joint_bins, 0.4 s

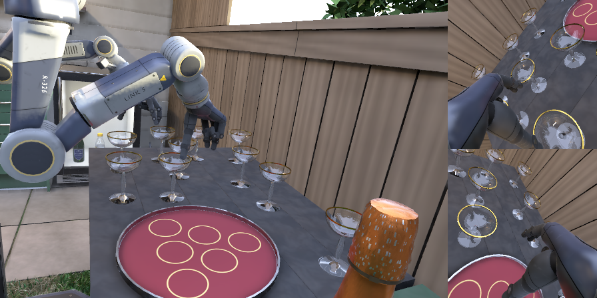R joints 51 0 -52 122 21 -91 -31, 386 -125 913, 0 0 -100, 79 62 0, 96, tips 15 -12 123, 24 105 124, 6 106 125, -10 40 66, -21 39 60. L joints -42 -41 47 135 39 -66 -15, 300 221 901, 0 0 -100, -92 40 0, 96, tips 15 12 123, 23 -106 124, 6 -106 125, -10 -40 67, -22 -39 60. Torso joints 624. Base. Camera 137 -791 1141, 41 86 -30, 91 -39 13

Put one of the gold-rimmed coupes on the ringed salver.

100 58 131 149 91 134 79 255 128 128 128 128 128 128 128 128 128 128 128 128 128 128 128 158 84 100 124 157 172 82 255 128 128 128 128 128 128 128 128 128 128 128 128 128 128 128 129 128 128 128
